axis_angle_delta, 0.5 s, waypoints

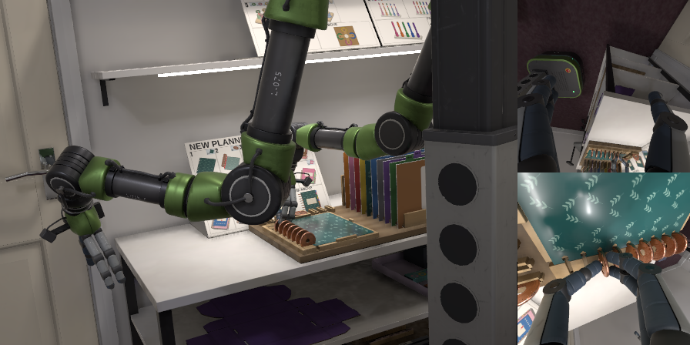R 587 -117 840, -26 32 -91, -93 17 33, 6, tips 0 -11 143, 12 12 147, -12 12 147. L 494 441 892, -2 -21 -98, 100 -7 0, 126, tips 0 75 145, 12 -74 147, -12 -74 147. Base. Camera -581 830 1295, 78 -59 -21, -61 -79 -8

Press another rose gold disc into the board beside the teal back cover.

right position: -0.8 -3.3 1.7; rotation: 0.15 0.95 -0.27 0.8; gripper: 0.4; thumb: 0.0 0.0 0.0; index: 0.0 0.1 -0.1; middle: 0.0 -0.1 -0.2
left position: -0.1 0.0 0.0; thumb: 0.0 0.1 0.0
base: 0.0 0.0 0.0
